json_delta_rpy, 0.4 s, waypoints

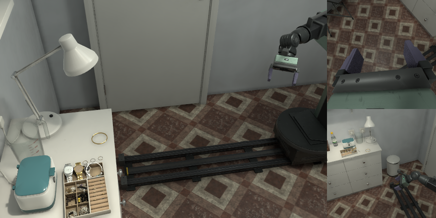R 579 371 163, 35 68 -64, 89 -46 0, 94. Base. Camera 1309 1436 1016, -14 -74 -66, -98 18 1

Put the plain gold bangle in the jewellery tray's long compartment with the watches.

{"arm": {"position": {"x": 0.0, "y": 0.2, "z": -56.8}, "rotation": {"roll": 0.8, "pitch": -0.4, "yaw": 0.0}}}
